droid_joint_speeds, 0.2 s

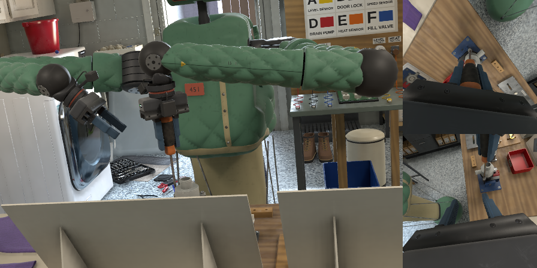R joints 117 72 -111 133 -52 51 138, 552 -193 244, 0 71 -70, 100 0 0, 55. L joints 92 26 -79 115 96 -99 -60, 621 -44 217, 0 0 -100, -51 86 0, 29. Torso joints 631. Camera 1869 259 584, -95 -17 -27, -14 98 -12

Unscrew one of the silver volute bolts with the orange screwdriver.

[0.00, 0.00, 0.00, 0.00, 0.00, 0.00, 0.00, 0.50, 0.07, 0.01, -0.07, -0.01, 0.06, 0.06, 2.01, 1.00, -0.002]
